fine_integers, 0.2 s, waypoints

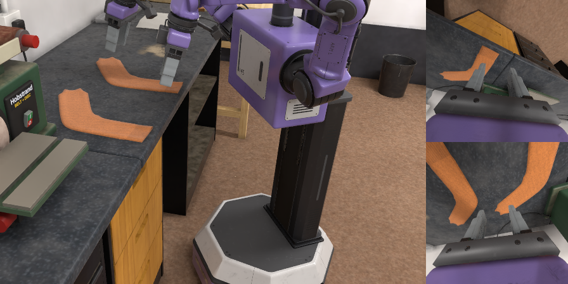R 493 -143 443, 21 -16 -96, 62 79 0, 50. L 420 118 444, 25 -7 -97, 28 96 0, 50. Base. Camera 699 1096 876, -33 -79 -52, -93 36 5
49338,-14342,44317,9431,27287,-1242,5042,41967,11822,44447,4009,28513,-522,4966,0,0,0

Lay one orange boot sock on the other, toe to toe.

52393,-15837,40726,12754,26549,-973,5042,43601,10407,40856,5253,28943,-393,4966,6,0,3
